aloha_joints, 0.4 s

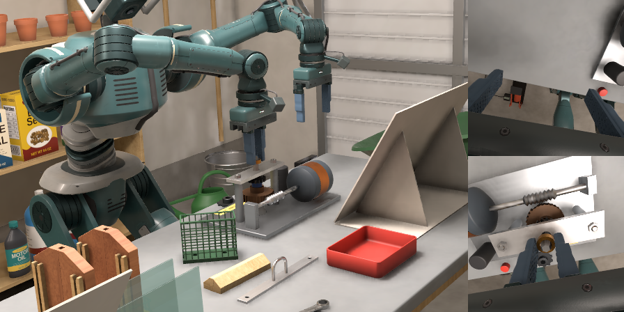R joints 112 12 -111 86 -67 76 -112, 468 -8 143, 0 1 -100, -1 -100 -1, 23. L joints 129 65 -125 111 105 -86 41, 410 321 170, 0 0 -100, 0 -100 0, 110. Torso joints 313. Base. Camera 1488 -1330 625, -61 74 -27, 78 62 -6
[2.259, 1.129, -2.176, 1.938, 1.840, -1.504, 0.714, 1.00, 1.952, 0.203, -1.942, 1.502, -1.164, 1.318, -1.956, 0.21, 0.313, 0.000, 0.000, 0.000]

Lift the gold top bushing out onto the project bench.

[2.259, 1.129, -2.176, 1.937, 1.840, -1.504, 0.713, 1.00, 1.990, 0.185, -1.901, 1.531, -1.135, 1.352, -1.904, 0.00, 0.313, 0.000, 0.000, 0.000]
